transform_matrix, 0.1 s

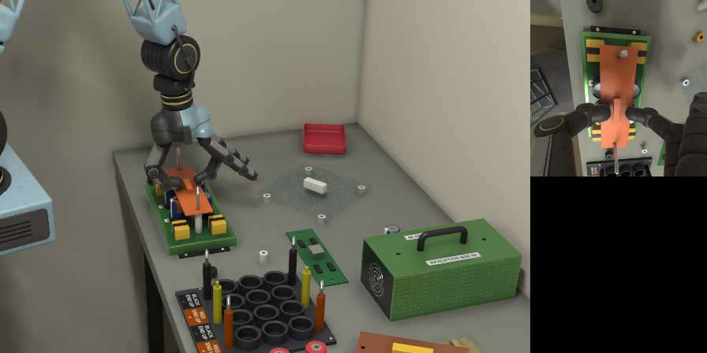R 501 57 81, 10 -2 -99, 97 -24 10, 21, tips 0 -24 158, 30 122 159, 0 20 160, -30 121 160. Base. Camera -179 -1329 922, 46 75 -47, 86 -52 2
matrix: 0.238 0.966 0.102 0.501 0.971 -0.237 -0.023 0.057 0.002 0.104 -0.995 0.081; gripper: 0.021; thumb: 0.000 -0.024 0.158; index: 0.030 0.122 0.159; middle: 0.000 0.020 0.160; ring: -0.030 0.121 0.160
base: 0.000 0.000 0.000

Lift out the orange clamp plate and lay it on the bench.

matrix: 0.238 0.966 0.103 0.501 0.971 -0.236 -0.023 0.057 0.002 0.106 -0.994 0.076; gripper: 0.014; thumb: 0.000 -0.022 0.158; index: 0.030 0.125 0.157; middle: 0.000 0.015 0.160; ring: -0.030 0.125 0.157
